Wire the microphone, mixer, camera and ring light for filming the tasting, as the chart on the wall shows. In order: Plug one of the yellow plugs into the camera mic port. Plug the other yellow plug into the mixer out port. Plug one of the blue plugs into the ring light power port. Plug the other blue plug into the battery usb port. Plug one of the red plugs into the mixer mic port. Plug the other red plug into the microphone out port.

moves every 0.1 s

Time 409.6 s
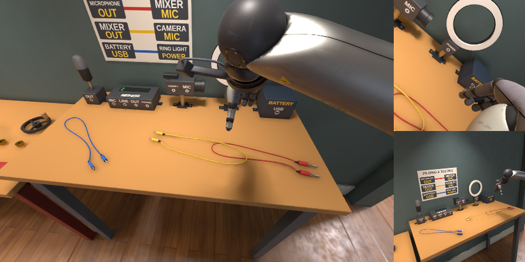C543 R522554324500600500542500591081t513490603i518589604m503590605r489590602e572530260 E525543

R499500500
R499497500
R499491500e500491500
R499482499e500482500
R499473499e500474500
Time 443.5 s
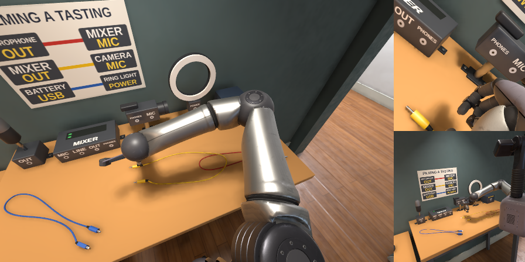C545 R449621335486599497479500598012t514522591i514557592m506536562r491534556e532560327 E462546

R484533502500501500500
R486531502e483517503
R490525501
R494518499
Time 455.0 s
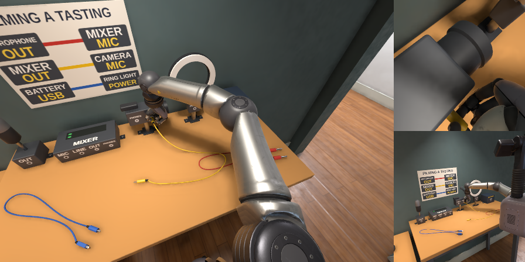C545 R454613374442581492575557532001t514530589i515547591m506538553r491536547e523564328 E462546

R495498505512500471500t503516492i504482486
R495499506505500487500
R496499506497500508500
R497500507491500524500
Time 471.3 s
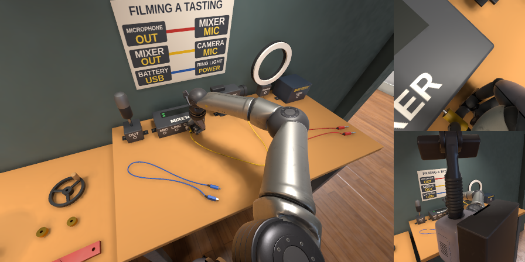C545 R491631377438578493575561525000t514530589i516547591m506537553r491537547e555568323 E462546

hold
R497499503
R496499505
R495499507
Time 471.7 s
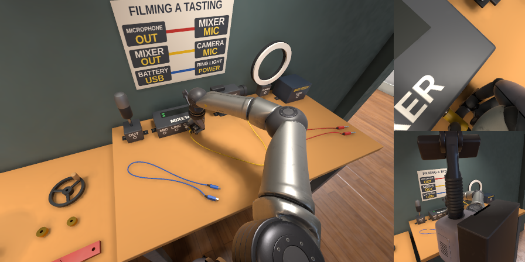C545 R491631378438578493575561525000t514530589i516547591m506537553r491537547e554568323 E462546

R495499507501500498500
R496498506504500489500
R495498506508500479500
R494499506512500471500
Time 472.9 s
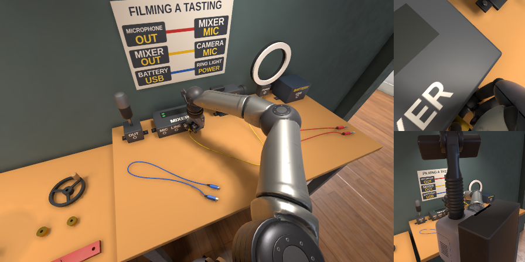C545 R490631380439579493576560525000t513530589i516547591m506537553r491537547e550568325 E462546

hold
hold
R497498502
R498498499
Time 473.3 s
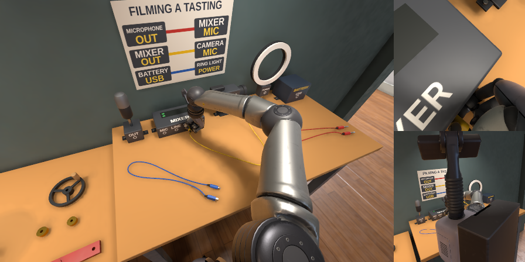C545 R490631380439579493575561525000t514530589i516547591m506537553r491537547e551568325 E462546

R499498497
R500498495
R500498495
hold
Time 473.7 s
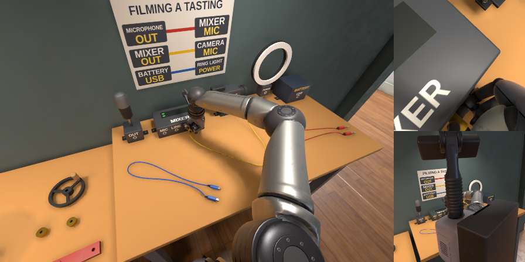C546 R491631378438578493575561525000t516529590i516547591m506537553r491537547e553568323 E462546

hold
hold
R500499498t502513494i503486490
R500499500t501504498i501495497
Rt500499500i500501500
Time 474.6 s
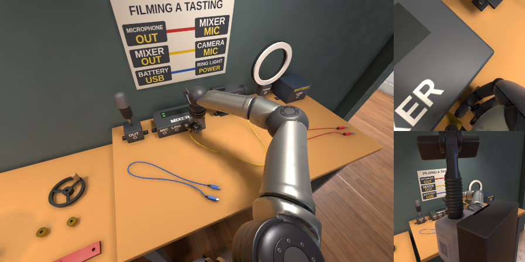C546 R493629377438578493575561525006t516525590i516551591m506537553r491537547e556568322 E462546

R525479466509496503500t499497500m500500505
R523482463511496503500m500500505r500497506
R518486466511496502500t499500500m499500505r500498505
R512490474508497502500m499500504
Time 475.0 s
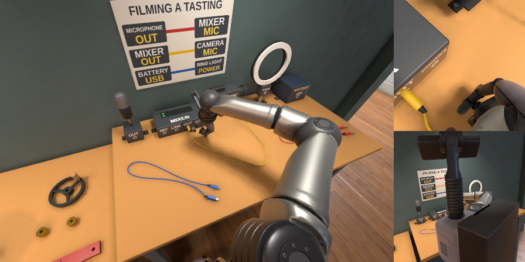C545 R500623367436577499572560535012t515522590i515557591m506537559r491534553e571570314 E462546

R508493481506497501500m500500503r500500502
Rm500500502
Rr500500501
R500498498
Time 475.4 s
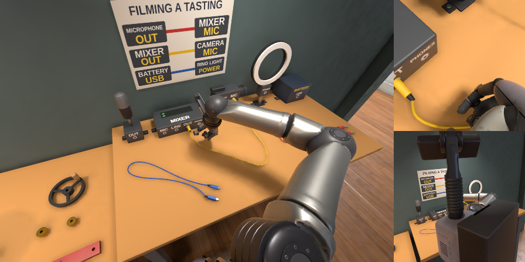C545 R502622363435576501570559540012t514522591i515557591m505537562r491534555e576573310 E462546

hold
hold
hold
R503499497498507499500
R506499496496514497500
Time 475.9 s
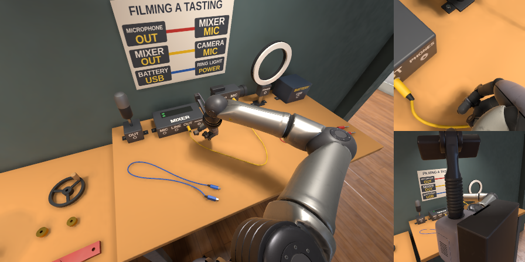C546 R503621362436576502571559538012t514522591i515557591m505537562r491534555e576573309 E462546

R509498493493522495500
R512498492491528494500
R513497491490531493500
R514497491490533493500
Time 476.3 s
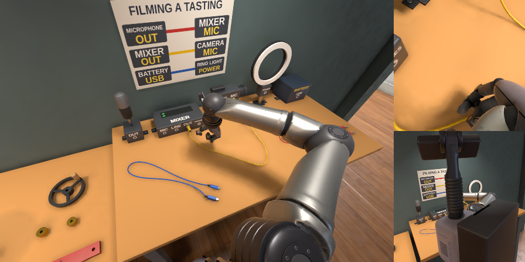C546 R506621361442581512581557511012t514522591i515557591m505537562r491534555e575571311 E462546

R514497491490533492500
R514497491490534492500
R514497491490534492500
R514496491490534492500
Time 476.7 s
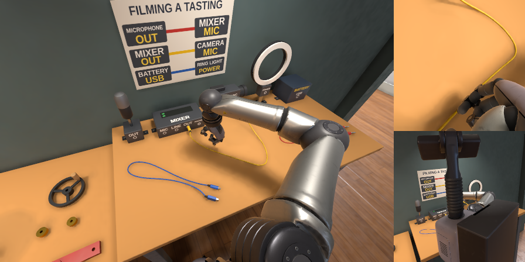C546 R511620359454586521584550478012t514522591i515557591m505537562r491534555e572570313 E462546

R514496491490534493500
R514497491490534493500
R514497492489533493500e494500505
R514497492489533492500e495502504
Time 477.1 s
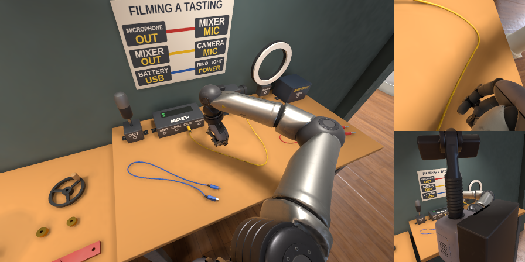C546 R517620356473593526569538438012t514522591i515557591m505537562r491534555e570569314 E462546

R514497492489533492500
R513497492490534492500
R513497493490534493500
R514497493490534493500
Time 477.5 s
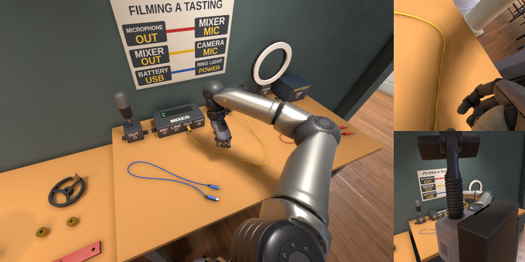C546 R522619354488597522546525415012t514522591i515557591m505537562r491534555e569569315 E462546

R514497493490533493500
R515497493490533492500
R514498493489533492500
R514498494489533493500
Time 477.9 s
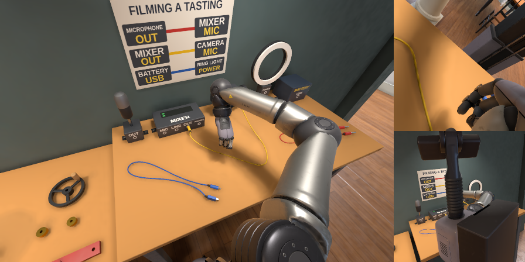C546 R528618351505599511508510401012t514522591i515557591m505537562r491534555e569570315 E462546

R513498495491529494500
R511498496493524495500
R508498496495518496500
R505499497496512497500
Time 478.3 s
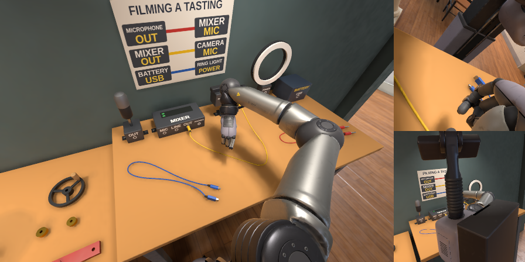C546 R532618349512599499479502402012t514522591i515557591m505537562r491534555e571570314 E462546

R502499498498507498500
hold
hold
hold
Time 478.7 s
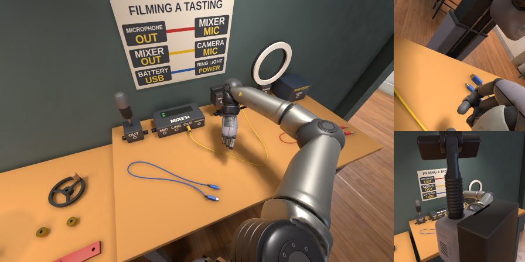C546 R533618349514599496473500404012t514522591i515557591m505537562r491534555e571571313 E462546

hold
B499504500
B498514500
B496529499
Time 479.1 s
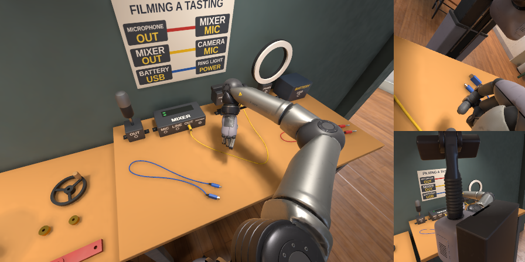C546 R532618348513599496473500404012t514522591i515557591m505537562r491534555e571570313 E462546

B493542499
B491552499
B491556499
B492555499
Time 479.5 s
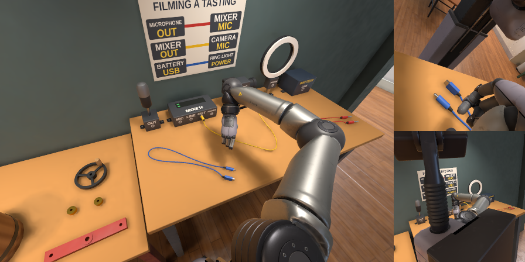C545 R533618349514599497473501404012t514522591i515557591m505537562r491534555e573571316 E462546

B492549499
B493540499
B496527500
B499512500
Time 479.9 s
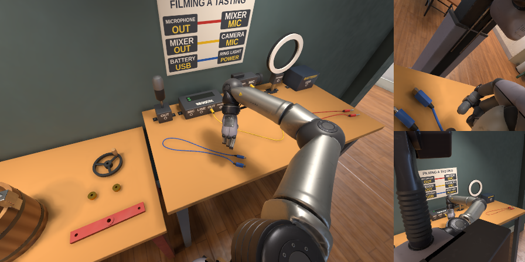C545 R533617349514599497473501404012t514522591i515557591m505537562r491534555e573571315 E462546

hold
hold
hold
R498498497
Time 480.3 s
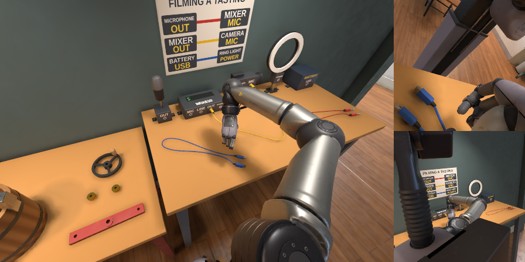C546 R533618349514599496473500404012t514522591i515557591m505537562r491534555e571571313 E462546

hold
hold
hold
R505508497
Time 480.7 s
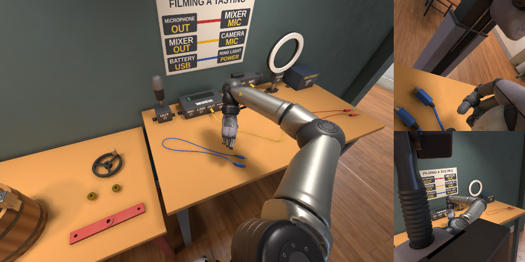C546 R533618349514599496473500404012t514522591i515557591m505537562r491534555e571571313 E462546

R511517495
R519528492
R523535491
R521536492
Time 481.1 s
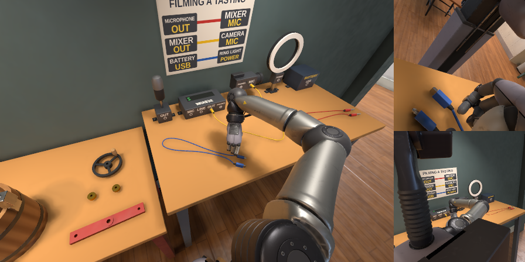C546 R539627347514599496473500404012t514522591i515557591m505537562r491534555e574573311 E462546

R515532494t500504500i500496500
R508525496t500505500i500495500
R504518498
R502510499i500495500
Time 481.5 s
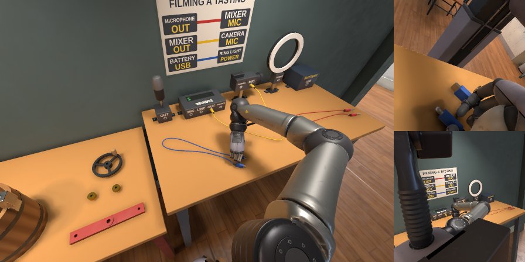C546 R542636346514599496473500404005t514527591i515552591m505537562r491534555e576574310 E462546

Ri500495500
R500501499t500501500
Rt500502500i500499500
Rt501505497i501494497m500500499r500500499
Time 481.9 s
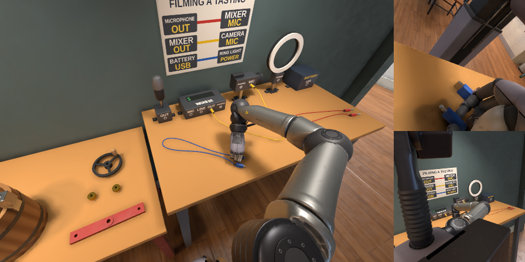C545 R542636346514599496473500404003t514528591i515549592m505537562r491534555e576575310 E462546

Rt502512493i503487492m500500497r500500497
Rt502518488i504482487
Rt502517490i504484488m500500497
R499499499t502518490i504482488m500500497r500500498
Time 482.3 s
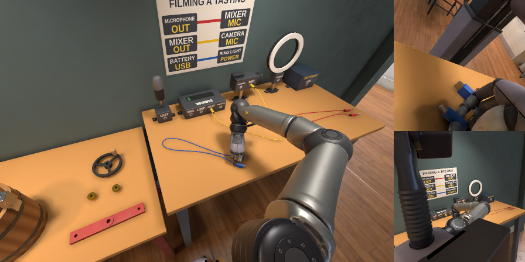C546 R542636346514599496473500404000t514530589i516547590m505537559r491534552e576575310 E462546

Rt503517491r500500498
Rm500500497r500500498
Rt503517490r500500498
R498491500
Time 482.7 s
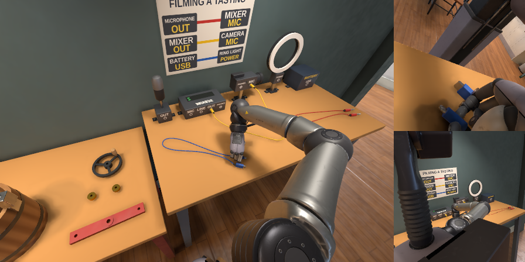C546 R542636345514599496473500404000t514530589i516547591m505537556r491534550e576575310 E462546

R496476500m500500498r500501498
R491459501501496501500
R486447503503490501500
R481450504506482500500m500501499r500501499
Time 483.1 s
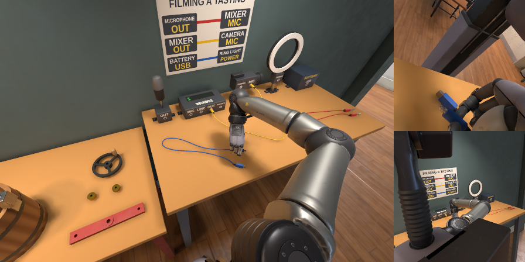C546 R540626346513599498477501403000t514530589i516547591m505537554r491535548e576573309 E462546

R478463505508475500500
R477477506510470500500
R476485506510467500500
R476488506510466500500
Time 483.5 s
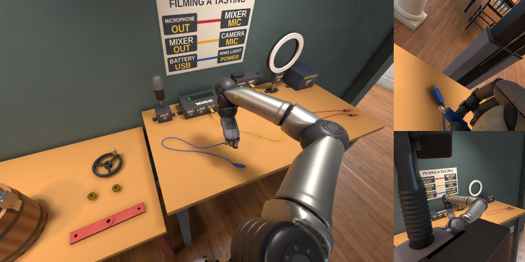C546 R533616349511599512507511401000t514530589i516547591m505538553r491536548e572570312 E462546

R476489506511466501500
R477489506511466501500
R477489506511467501500
R478489506511467501500
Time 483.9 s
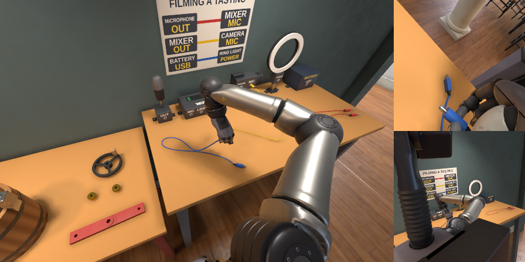C546 R524612352501596528548524416000t514530589i516547591m505538553r491536548e569567315 E462546

R477489506511466501500
R478489506511466501500
R478489506510466503500
R478489507509466505500
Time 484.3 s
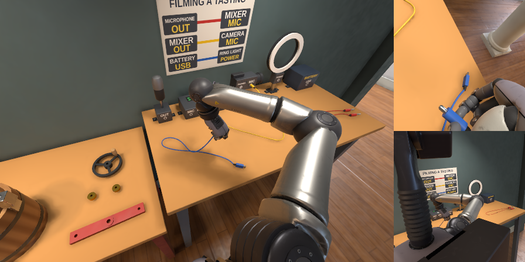C546 R518609354489592537572533439000t514530589i516547591m505538553r491536548e568565316 E462546

R478489508507466507500
R479490508506467509500
R479490508505467510500
R479489509505466510500
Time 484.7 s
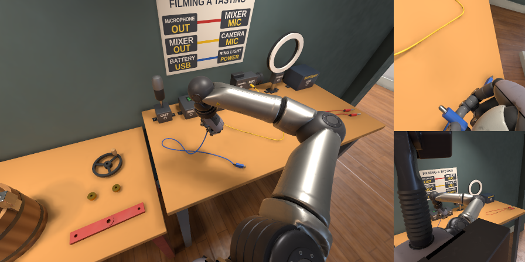C546 R509605357463587534586545477000t514530589i516547591m505538553r491536548e569565315 E462546

R479489509504466510500
R478489509504466510500
R478490509504466511500
R478490510505466511500
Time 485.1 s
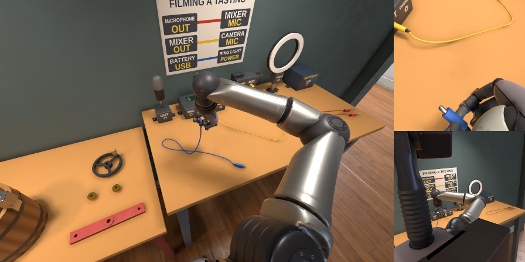C546 R501602360443580519582556513000t514530589i516547591m505538553r491536548e571566313 E462546

R478490510505466511500
R480490509504469510500
R482491508504474508500
R486493506503480506500
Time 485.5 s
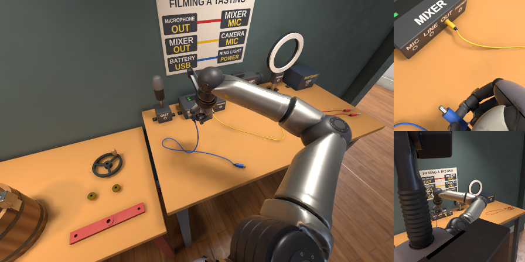C546 R495599363432573501567562541000t514530589i516547591m505538553r491536548e571566313 E462546

R489495504502485505500
R493496502501490503500
hold
R498499500501498501500
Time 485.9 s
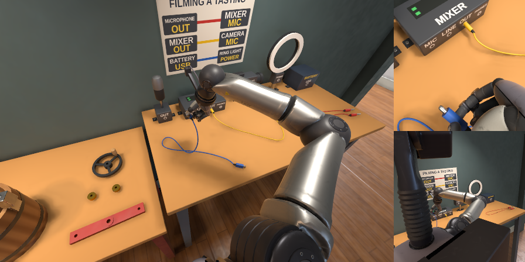C546 R492598363429571494560564548000t514530589i516547591m505538553r491536548e571566313 E462546

hold
hold
R500499499
hold
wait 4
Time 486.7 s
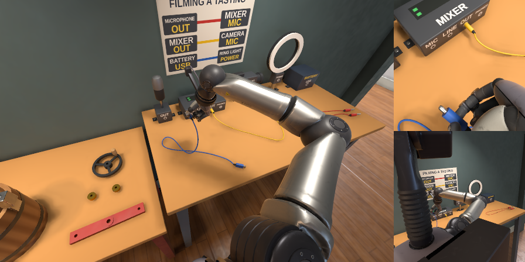C546 R492598363429570494559564549000t514530589i516547591m505538553r491536548e571566313 E462546

B500498500
B499494500
R500499499t504517491i504482487r500501499 B498487500
B496479500
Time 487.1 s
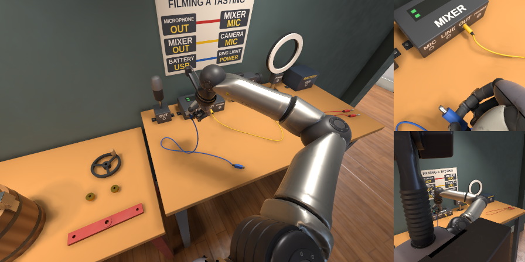C545 R493598364429570494559564549000t514530589i516547591m505538553r491536547e572566313 E462546

B495472500
B494467499
B493461499
B492455500
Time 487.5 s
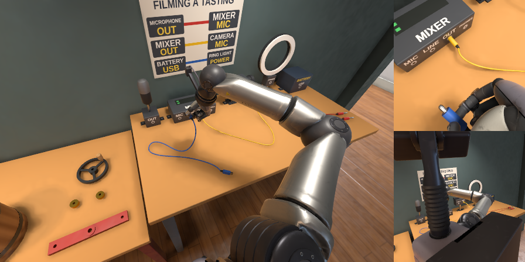C545 R493598363429570494559564549000t515529590i516547591m505538553r491537547e572566313 E462546

B491449500
B490445499
B489441499
B489437499
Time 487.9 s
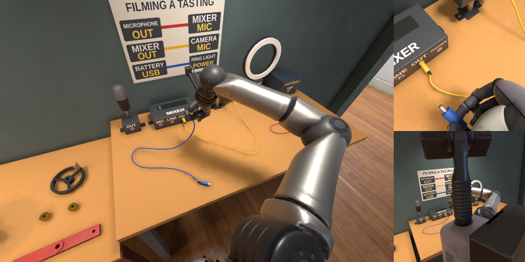C545 R493598363429570494559564549000t515529590i516547591m505538553r491537547e572566313 E462546

B489434500
B488433500
B487431499
B487430499
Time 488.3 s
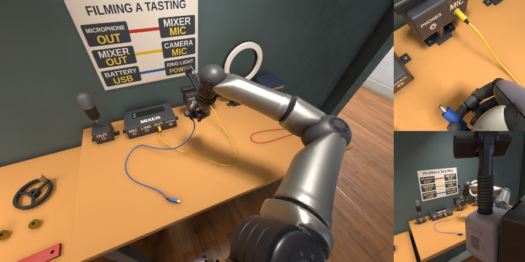C546 R493598363429570494559564549000t515529590i516547591m505538553r491537547e575566314 E462546

B488430499
B488431499
B488432499
B488434500
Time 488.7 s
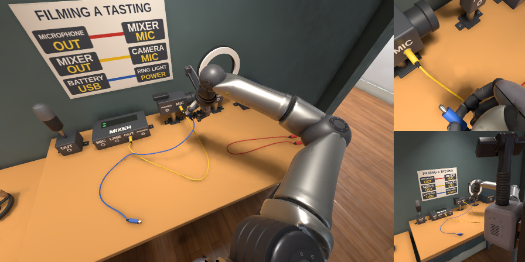C546 R492598363429570494559564549000t515529590i516547591m505538553r491537547e571566313 E462546

B489436500
B489440499
B490444499
B491448500
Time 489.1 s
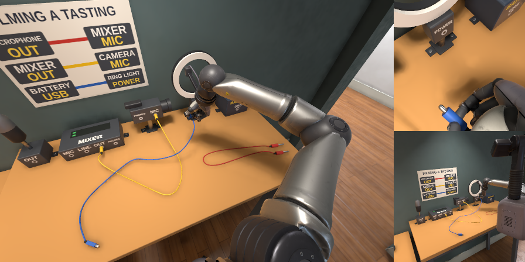C546 R492598363429570494559564549000t515529590i516547591m505538553r491537547e571566313 E462546

B492453500
B493459499
B494465499
B495472500
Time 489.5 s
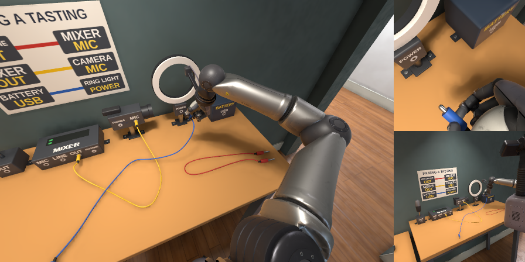C546 R492598363429570494559564549000t515529590i516547591m505538553r491537547e572566314 E462546

B496478500
B497485500
B498492500
hold
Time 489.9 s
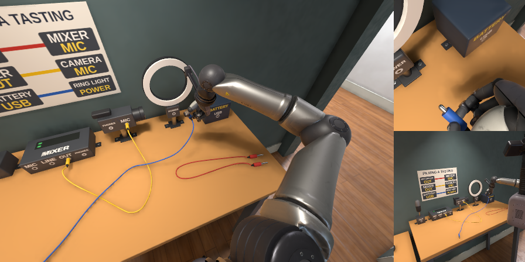C546 R492598363429570494559564549000t515529590i516547591m505538553r491537547e571566313 E462546

hold
hold
hold
hold
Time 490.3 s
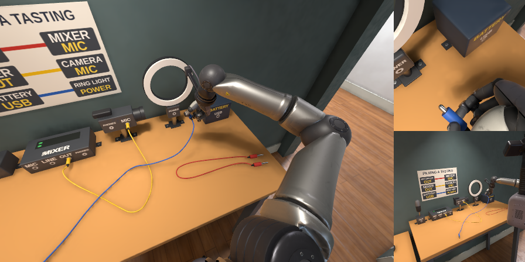C546 R492598363429570494559564549000t515529590i516547591m505538553r491537547e571566313 E462546

hold
Ri504482486
hold
hold
R492500496
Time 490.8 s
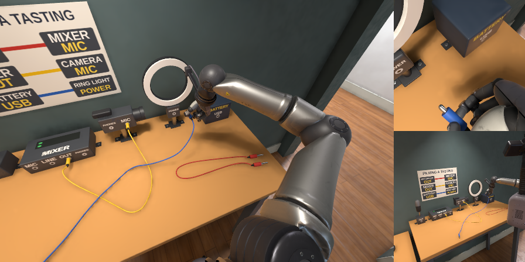C546 R492598363429570494559564549000t515529590i516547591m505538553r491537547e571566313 E462546

R485500492
R483500491
R485500492
R491500495500499500500
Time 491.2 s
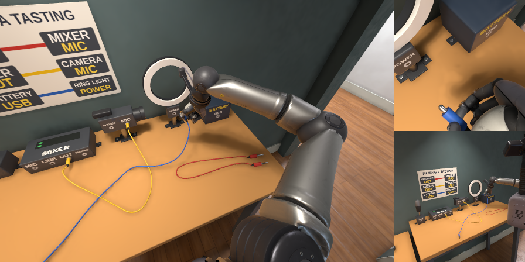C546 R488598361429570494559564549000t515529590i516547591m505538553r491537547e569565314 E462546

hold
R498499498
hold
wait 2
R495511508496503499500
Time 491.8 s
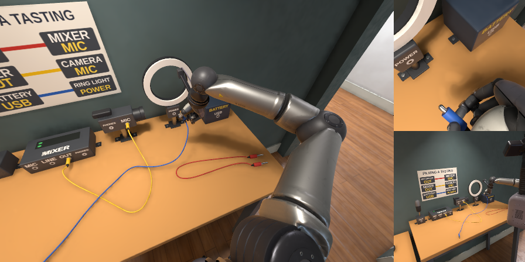C546 R487598360429570494559564549000t515529590i516547591m505538553r491537547e569565315 E462546

R490524518491506498500
R484540530485509496500
R481548537482510496500
R480542539485509497500
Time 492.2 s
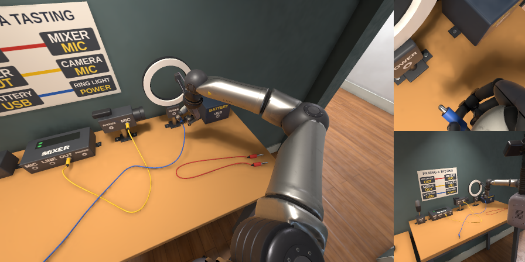C546 R483609368431571489565568535000t515529590i516547591m505538553r491537547e559562320 E462546

R482531536489507498500
R486517530
R489507523
hold
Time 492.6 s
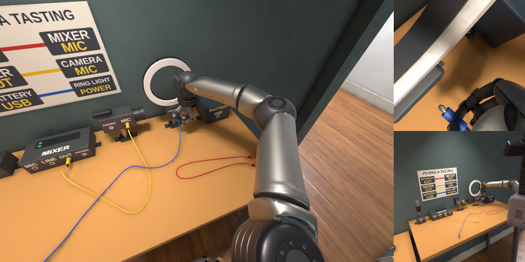C546 R478617379431571486568570524000t515529590i516547591m505538553r491537547e545563325 E462546

R497499506
hold
hold
R499499499
hold
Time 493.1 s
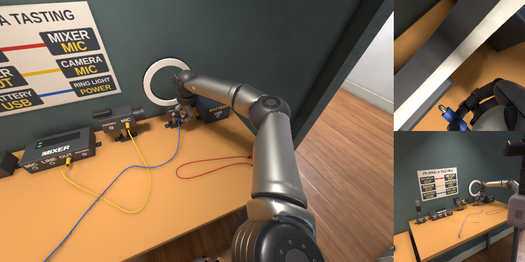C546 R477617381431571486568570524000t515529590i516547591m505538553r491537547e543563326 E462546

R499499500
R498499503501501500500
R497499505
R496499506
